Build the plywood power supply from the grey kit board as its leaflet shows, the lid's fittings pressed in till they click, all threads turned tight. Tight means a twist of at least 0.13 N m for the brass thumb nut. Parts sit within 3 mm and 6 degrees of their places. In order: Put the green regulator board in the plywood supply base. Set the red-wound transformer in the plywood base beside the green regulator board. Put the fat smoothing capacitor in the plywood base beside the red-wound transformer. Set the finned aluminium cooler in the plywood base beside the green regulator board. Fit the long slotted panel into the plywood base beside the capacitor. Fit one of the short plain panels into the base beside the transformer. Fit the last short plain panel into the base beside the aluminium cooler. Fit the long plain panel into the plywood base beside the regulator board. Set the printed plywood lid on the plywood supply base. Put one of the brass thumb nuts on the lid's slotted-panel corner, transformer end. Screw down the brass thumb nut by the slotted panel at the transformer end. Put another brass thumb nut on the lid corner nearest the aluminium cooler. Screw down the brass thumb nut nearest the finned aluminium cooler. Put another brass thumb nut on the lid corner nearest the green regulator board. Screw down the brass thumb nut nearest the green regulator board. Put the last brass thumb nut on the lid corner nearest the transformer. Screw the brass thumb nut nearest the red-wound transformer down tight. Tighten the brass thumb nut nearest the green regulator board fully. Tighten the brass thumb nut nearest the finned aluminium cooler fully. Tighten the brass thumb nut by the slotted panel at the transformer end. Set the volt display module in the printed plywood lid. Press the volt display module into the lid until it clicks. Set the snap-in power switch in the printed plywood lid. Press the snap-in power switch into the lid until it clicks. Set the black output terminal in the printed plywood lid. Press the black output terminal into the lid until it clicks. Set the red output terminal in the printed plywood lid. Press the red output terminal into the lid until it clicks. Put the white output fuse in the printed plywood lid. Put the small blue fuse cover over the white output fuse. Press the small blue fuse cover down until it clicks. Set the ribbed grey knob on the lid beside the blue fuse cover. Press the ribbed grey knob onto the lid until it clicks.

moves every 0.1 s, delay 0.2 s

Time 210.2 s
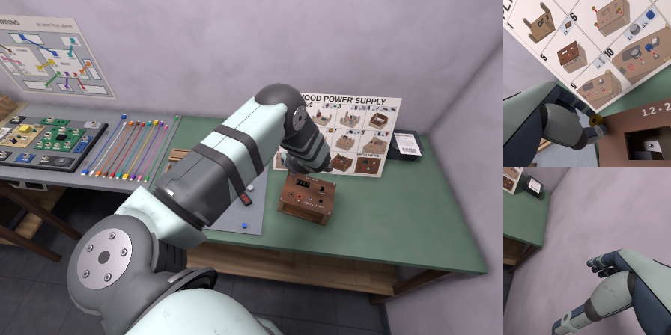C552 R631554207500600500568500573081t513490603i518589604m503590605r489590602e559502209 L532668380499600504519504402007t514475604i513449605m506462559r491465552e509563328 E543552

Lt498488497i503512496
Li503512496
Lt498487497i503513496
Lt499486497i503513496
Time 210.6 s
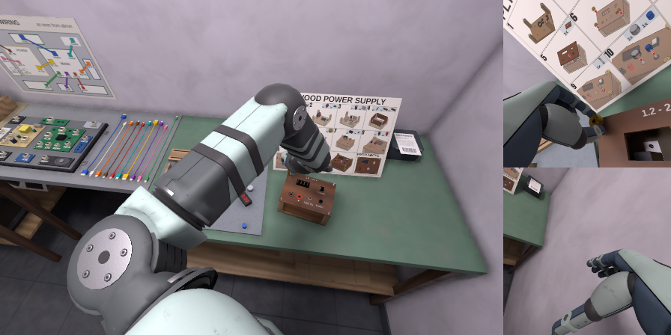C552 R631554207500600500568500573081t513490603i518589604m503590605r489590602e559502209 L532668380499600504519504402005t512474604i514450606m506462559r491465552e509563328 E543552

Lt499486497
Lt500485497i501514496
hold
Lt496498500i502502500
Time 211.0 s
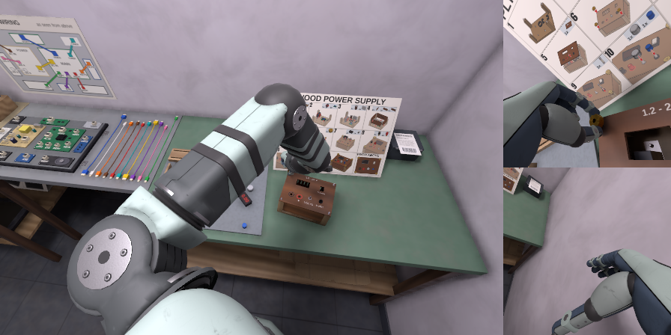C552 R631554207500600500568500573081t513490603i518589604m503590605r489590602e559502209 L532668380499600504519504402003t508472605i520451606m506462559r491465552e509563328 E543552

Lt495500500i503499500
Lt496502500i504498500
Lt499503499i501497499
Lt505506500i496495500
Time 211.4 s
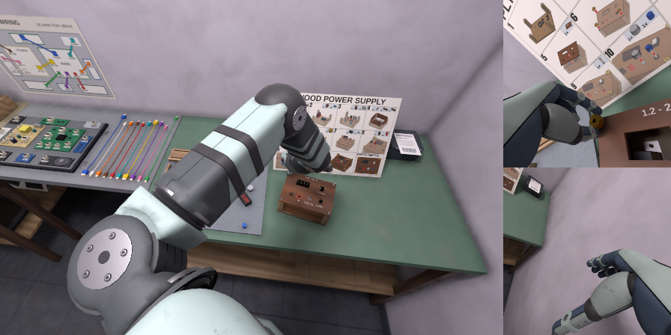C552 R631554207500600500568500573081t513490603i518589604m503590605r489590602e559502209 L532668380499600504519504402002t502471605i524452606m506462559r491465552e509563328 E543552

Lt510506500i490494500
Lt512505500i488495500
Lt509500499i492500499
Lt505493498i497507498
